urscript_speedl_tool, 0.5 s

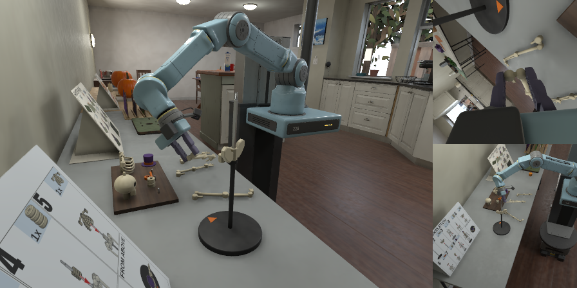R -57 221 612, 60 76 -25, -67 65 37, 31. Camera 363, 1 31 95, 100 -2 0

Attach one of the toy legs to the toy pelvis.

speedl(in_tool([0.108, -0.165, -0.025, 0.46, 0.21, -1.05]), a=5)
rq_move(255)
